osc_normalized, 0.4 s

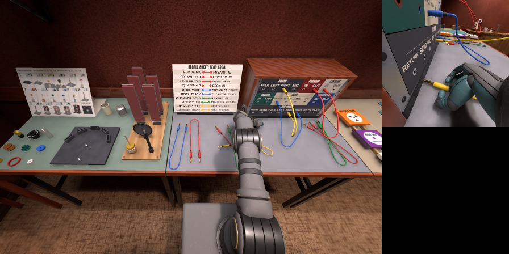R 668 -250 2, 60 -21 -77, -33 -94 0, 13, tips 14 21 91, 14 57 92, 6 37 62. Base. Head 0 49. Camera 19 158 709, 66 0 -75, 0 -100 0

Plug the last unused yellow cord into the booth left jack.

[-0.001, 0.003, -0.016, 0.002, 0.005, -0.001, 0.67, 0.000, 0.000, 0.000, 0.000, 0.000, 0.000, 0.000, 0.000, 0.000, 0.000, 0.000, 0.000, 0.000, 0.000]
